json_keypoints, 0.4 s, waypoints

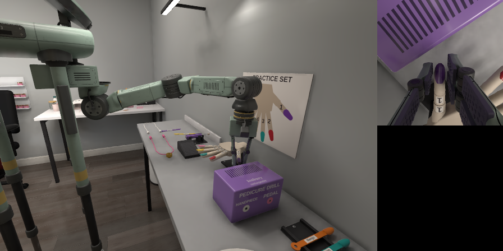R 549 -561 103, 0 0 -100, -65 76 0, 21. Base. Camera 76 -891 397, 58 76 -30, 80 -60 1
{"arm": {"points": [548.9, -560.4, 222.6, 562.3, -576.3, 102.7, 535.9, -545.4, 102.5]}, "base": [0.0, 0.0, 0.000]}

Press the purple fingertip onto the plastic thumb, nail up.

{"arm": {"points": [547.6, -561.2, 230.7, 561.1, -577.0, 110.9, 535.0, -546.5, 110.6]}, "base": [-0.1, -0.2, -0.001]}
